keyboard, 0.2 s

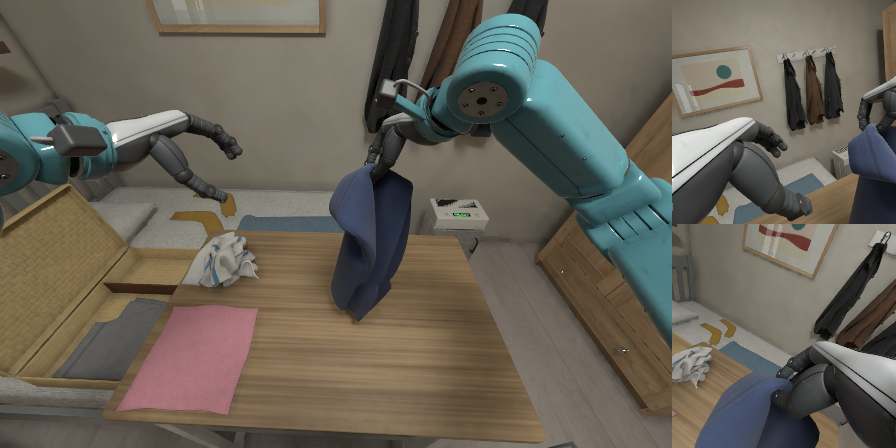R 67 228 380, -34 94 2, 0 -2 100, 1, tips 18 40 123, 25 58 125, 4 55 125. L -166 192 332, 56 79 27, -3 34 -94, 70, tips 15 -4 125, 21 -90 125, 4 -89 126. Base. Head -10 42. Camera 950, 0 67 74, 100 0 0

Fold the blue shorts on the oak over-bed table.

R> d8 s3 l1 x1 L> x1
